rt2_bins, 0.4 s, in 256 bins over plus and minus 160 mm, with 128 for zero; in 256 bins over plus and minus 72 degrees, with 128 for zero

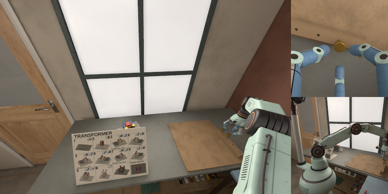R 445 -500 135, 0 1 -100, 97 -25 0, 40, tips 0 -28 147, 25 14 147, -24 14 147. Base. Camera 57 198 734, 84 -11 -53, -13 -99 0

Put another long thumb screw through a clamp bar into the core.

0 128 128 118 128 128 128 183 128 128 128 128 128 128 128 128 128 128 128 128
